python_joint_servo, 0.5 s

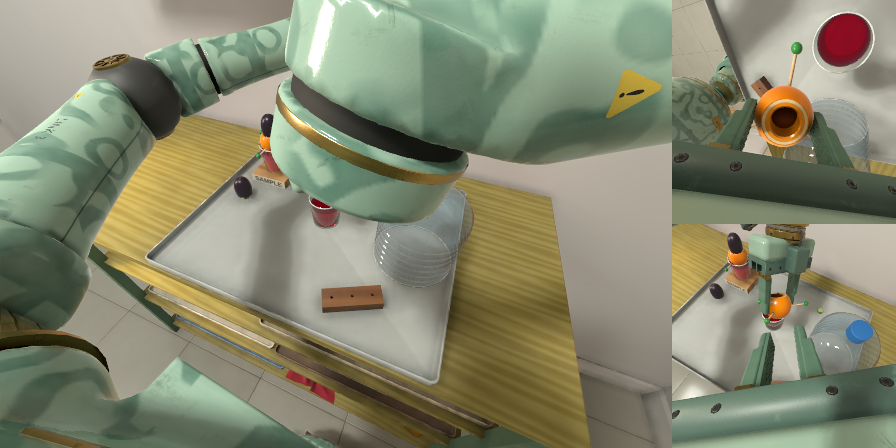R joints 128 -1 -89 116 -143 94 -129, 390 143 316, 69 38 -62, 62 -75 24, 24. L joints 99 36 -84 73 -123 141 59, 503 219 195, -40 -16 -90, 88 -35 -33, 59. Torso joints 317. Base. Head 26 48. Camera 145 35 492, 60 30 -74, 44 -90 0
right.servo_j([2.238, -0.022, -1.556, 2.016, -2.500, 1.641, -2.246])
right.gripper.move(0.024)
left.servo_j([1.735, 0.624, -1.459, 1.267, -2.146, 2.466, 1.026])
left.gripper.move(0.059)
torso.move(0.317)
base.move(0.000, 0.000, 0.000)
head.move(0.457, 0.835)

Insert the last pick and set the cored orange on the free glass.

right.servo_j([2.239, -0.022, -1.555, 2.017, -2.499, 1.642, -2.246])
left.servo_j([1.732, 0.677, -1.488, 1.472, -2.342, 2.267, 1.106])
left.gripper.move(0.057)
